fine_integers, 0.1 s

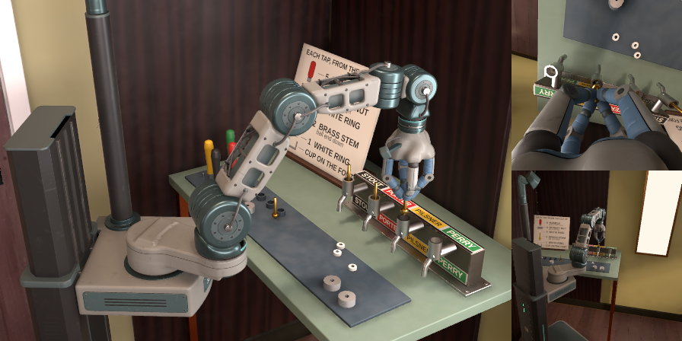R 622 104 194, 0 0 -100, -7 100 0, 3, tips 0 -11 156, 11 0 157, 0 11 157, -11 0 157. Base. Camera 382 -1356 1011, -6 88 -46, 100 6 -2
62208,10395,19366,1067,-31392,1,313,0,-1117,15650,1082,0,15734,0,1096,15724,-1099,0,15732,0,0,0

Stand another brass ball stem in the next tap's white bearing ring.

62251,10424,18997,1064,-31392,6,0,0,-476,15299,-191,0,15103,0,-167,15018,173,0,15005,0,0,1
